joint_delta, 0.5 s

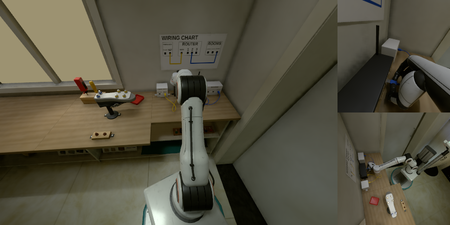R joints 22 38 81 -70 62 115, 695 -418 812, 37 -20 -91, -43 -90 3, 1, tips 25 51 154, 26 82 156, 9 64 89, -14 62 79, -31 60 71. Torso joints 355. Base. Camera 16 121 1424, 64 -30 -71, -42 -91 0

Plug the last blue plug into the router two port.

R499517474503506490499t502513495i502488494m500500500r499500500l501500500 B500500500
